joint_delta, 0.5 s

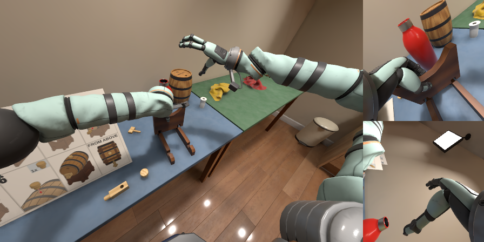R joints 111 102 -92 109 -147 -21 -118, 579 -255 356, 73 43 -54, 17 64 75, 81, tips 13 -20 98, 18 99 98, 3 100 99. L joints 112 15 -86 72 83 -76 121, 578 -169 116, 2 -27 -96, -100 -5 -1, 11, tips 13 -26 104, 17 -50 105, 3 -50 105. Torso joints 170. Base. Head -24 32. Camera 193 -39 489, 64 -34 -69, -40 -91 9

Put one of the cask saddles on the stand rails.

Rt500500500i500500500m500500500 L488497494501484508506489t501486495i500510496m500505498 B500500500
